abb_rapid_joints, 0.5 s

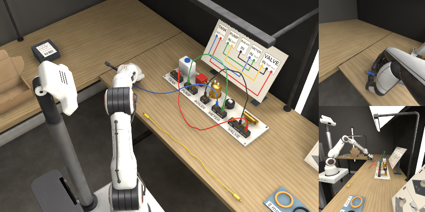R joints -57 31 94 0 14 34, 432 661 8, -22 39 -89, 90 43 -3, 9, tips 24 45 155, 25 88 157, 9 61 105, -14 57 94, -31 55 85. Torso joints 429. Base. Camera -172 -608 1373, 36 55 -75, 81 -58 -3
MoveAbsJ [-56.8,31.4,93.6,-0.3,13.8,34.2], vmax, fine, tool0;
g_MoveTo 8.7;
Set_thumb [24.4,44.9,154.8];
Set_index [24.7,88.5,156.8];
Set_middle [9.2,61.4,105.1];
Set_ring [-14.1,57.2,93.8];
Set_little [-30.5,55.2,84.8];
Set_torso [429.0];
Set_base [0.0,0.0,0.0];

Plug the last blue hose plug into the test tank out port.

MoveAbsJ [-56.8,32.4,94.1,0.3,11.9,34.8], vmax, fine, tool0;
g_MoveTo 7.8;
Set_thumb [24.4,46.0,154.7];
Set_index [24.8,86.9,156.9];
Set_middle [9.0,61.6,104.6];
Set_ring [-14.2,57.1,93.9];
Set_little [-30.3,55.3,84.9];
Set_base [-0.1,0.0,0.0];
